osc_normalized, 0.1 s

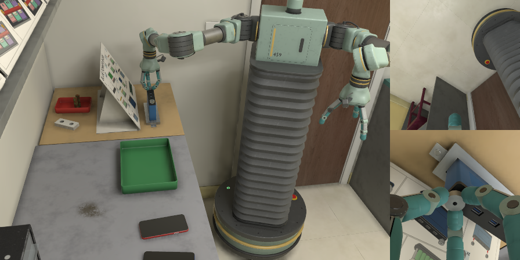R 147 -615 115, 1 -2 -100, 86 50 0, 16, tips 0 -16 146, 14 8 146, -14 8 146. L 534 198 258, 0 0 -100, 0 -100 0, 142, tips 0 82 147, 71 -41 147, -71 -41 147. Base. Camera 1713 -145 929, -83 -13 -54, -18 98 3

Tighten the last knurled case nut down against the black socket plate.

[-0.001, -0.002, -0.006, -0.004, -0.001, -0.318, 0.98, 0.000, 0.000, 0.000, 0.000, 0.000, 0.000, 0.000, 0.000, 0.000, 0.000, -0.002, 0.000, 0.000, 0.000, 0.000, -1.00, 0.000, 0.000, 0.000, 0.000, 0.000, 0.000, 0.000, 0.000, 0.000, 0.000, 0.000, 0.000]
